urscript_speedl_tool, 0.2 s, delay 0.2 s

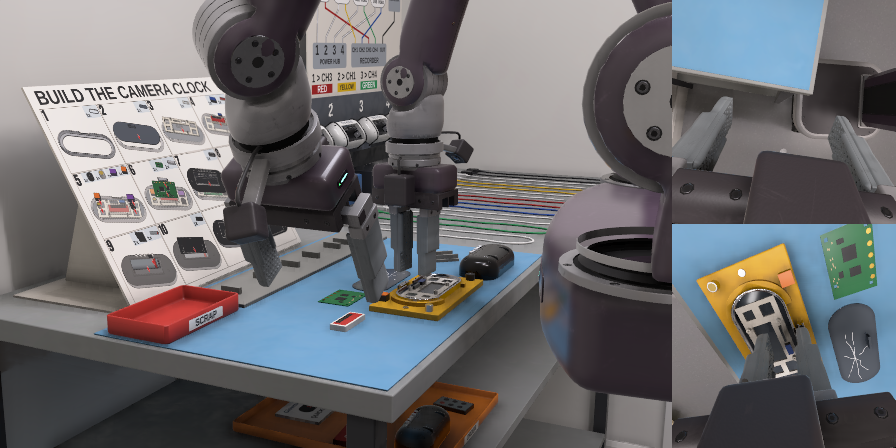R 98 261 1031, 2 100 -1, -80 2 60, 24. L -14 189 708, 22 87 45, 89 1 -45, 94. Base. Camera 1089, 0 20 98, 100 0 0

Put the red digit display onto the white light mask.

speedl(in_tool([0.140, -0.049, -0.003, 0.17, -0.13, 1.56]), a=5) # right
rq_move(95) # right
speedl(in_tool([-0.001, -0.001, 0.000, 0.00, 0.00, 0.00]), a=5) # left
rq_move(0) # left
set_base([0.000, 0.000, 0.00])
